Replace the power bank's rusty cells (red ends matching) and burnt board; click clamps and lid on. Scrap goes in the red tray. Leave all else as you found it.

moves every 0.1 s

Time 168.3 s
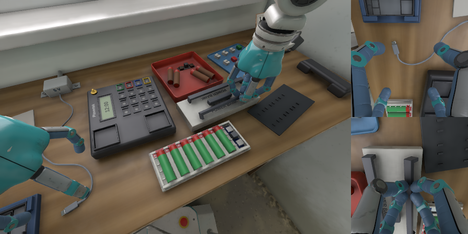C554 R541565318499600500469500405008t500489621i510500620m500511620r488500622e604480300 L454558267499600499407499536091t500552623i552500623m500448623r448500623e383506261 E493553

hold
hold
R500499499502500501500
R501499498505500502500
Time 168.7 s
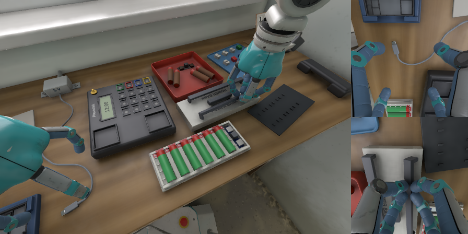C554 R541565318498600502469501405009t500488621i510500620m500511620r488500622e605480300 L454558267499600499407499536091t500552623i552500623m500448623r448500623e383506261 E493553

R502499497509500503500
R502499496512500505500
R502499495514500507500
R502499495515500508500
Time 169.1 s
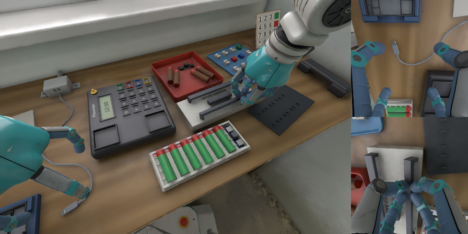C554 R542565317490598520468515407009t500488621i511500620m500511620r488500622e611481296 L454558267499600499407499536091t500552623i552500623m500448623r448500623e383506261 E493553

R502499496514500507500
R501500496513500506500
R501500497510500505500
R501499498507500504500
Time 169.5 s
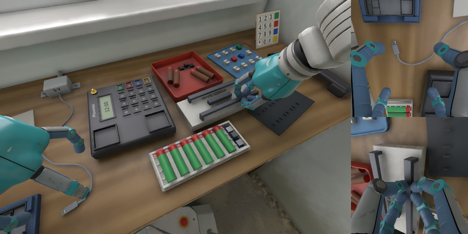C554 R542565316481592535466528410009t500489621i511500620m500510620r488500622e617485291 L454558267499600499407499536091t500552623i552500623m500448623r448500623e383506261 E493553

hold
hold
hold
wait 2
R500499499
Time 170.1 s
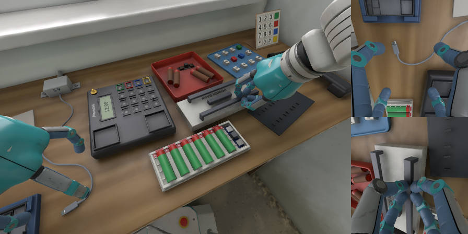C554 R542565316480591537466529411009t500488621i510500620m500510620r487500622e618486290 L454558267499600499407499536091t500552623i552500623m500448623r448500623e383506261 E493553

R500499499501500500500t500516489i476500484m500475483r528500479
R500499500502500500500t500512493i482500490m500481489r522500486
R500500500504500501500t500508495i486500493m500485492r518500489
R500500500505500502500t500506496i489500495m500488494r515500492
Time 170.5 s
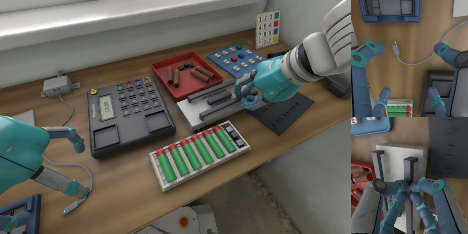C554 R542565316479589540465532412010t500488622i510500621m500511621r487500623e618486289 L454558267499600499407499536091t500552623i552500623m500448623r448500623e383506261 E493553

R500499499504500502500t500505497i491500496m500490496r513500493
Rt500499499i500500499m500499499r504500497
Rt500492501i509500502m500509502r494500500
R500498500t500490501i513500502m500512502r490500500
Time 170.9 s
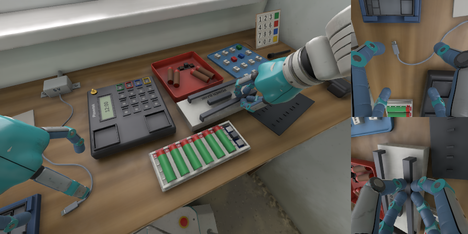C554 R542565317478588543465533413017t500483622i514500621m500514621r485500622e619488287 L454558267499600499407499536091t500552623i552500623m500448623r448500623e383506261 E493553

R500495500499500499500t500490502i514500503m500513503r489500501
R500490500497500498500t500495501i508500502r493500501
R500487502490500494500t500499500i503500500m500503500
R500487503480500489500
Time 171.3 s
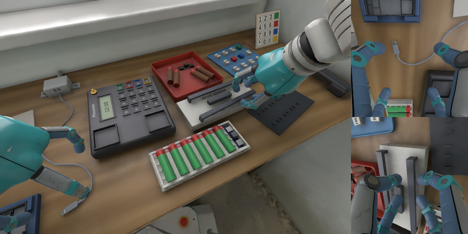C553 R542561317483593533467526409034t500476623i524500623m500524623r477500623e618484291 L454558267499600499407499536091t500552623i552500623m500448623r448500623e383506261 E493553

R498487504475500486500t500502499i498500499m500497499r502500499
R498488503476500487500t500505499i493500498m500492498r507500498e474484521
R499491500480500490500t500502500i498500500m500498500r502500500
R500495499488500495500t500502500i496500499m500497499r505500499
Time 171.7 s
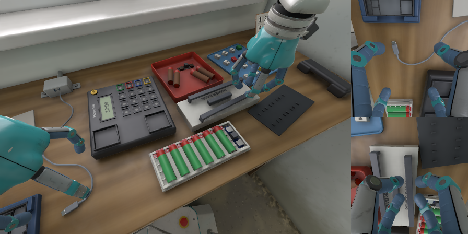C554 R542558317499600502469502405026t500480622i520500622m500519622r480500623e608476299 L455558267499600499407499536091t500552623i552500623m500448623r448500623e383506261 E493553

Rt500499501i502500501m500502501r498500501
Rm500502501
R500499499500500500500i502500501
R499500499
R499503499500498500500
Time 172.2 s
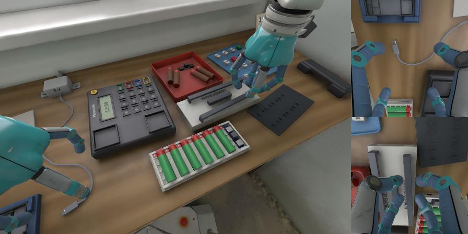C554 R542558317500600500470500405028t500479623i521500623m500521623r479500623e606476300 L454558267499600499407499536091t500552623i552500623m500448623r448500623e383506261 E493553

R499508499500497500500
R499512499500497500500
R499514499500497500500
R499512499
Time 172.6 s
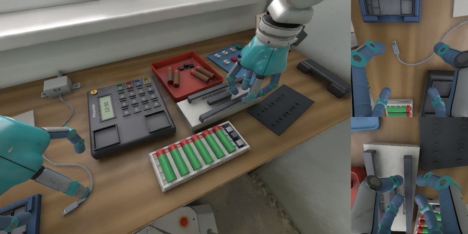C554 R541562317500600500473500404029t500479623i521500623m500521623r479500623e605479300 L454558267499600499407499536091t500552623i552500623m500448623r448500623e383506261 E493553

R500508500
R500504500
hold
R500499499
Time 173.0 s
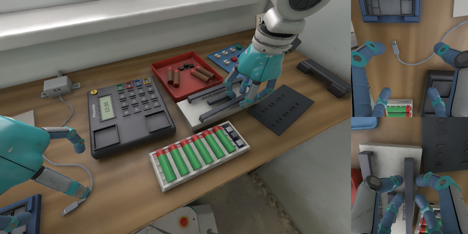C554 R541565317500600500474500403029t500479623i521500623m500521623r479500623e604481300 L454558267499600499407499536091t500552623i552500623m500448623r448500623e383506261 E493553

Rt500505500i495500500m500495500r505500500
hold
Rt500505500i495500500m500495500r505500500
Rt500505500i495500500m500495500r505500500
Rt500506500i495500500m500494500r505500500
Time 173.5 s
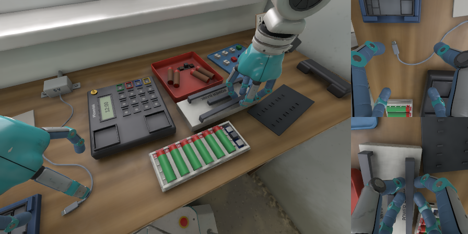C554 R541565317500600500474500403019t500484624i517500623m500517624r483500624e604481300 L454558267499600499407499536091t500552623i552500623m500448623r448500623e383506261 E493553

Rt500502499i498500499m500497499r502500499
Rt500512493i483500490m500482490r517500490
Rt500521485i470500478m500470477r530500478
Rt500526481i465500471m500465470r535500471
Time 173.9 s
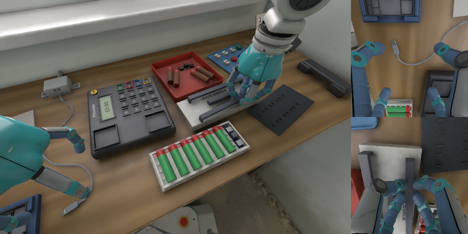C554 R541565317500600500474500403014t500487623i514500622m500514623r486500622e604481300 L454558267499600499407499536091t500552623i552500623m500448623r448500623e383506261 E493553

Ri467500473m500466472r533500473
Rt500523483i467500474m500467473r532500474
Ri468500475
hold
R500498499
R500493499
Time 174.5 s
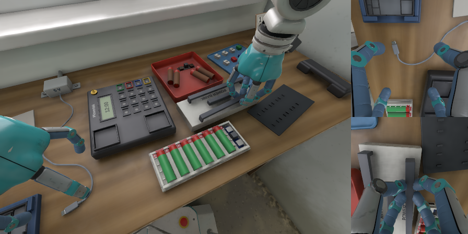C554 R541565317500600500474500403012t500488622i513500621m500513622r487500621e604481300 L454558267499600499407499536091t500552623i552500623m500448623r448500623e383506261 E493553

R499487498
R496480493
R491476486
R483479473500502500500
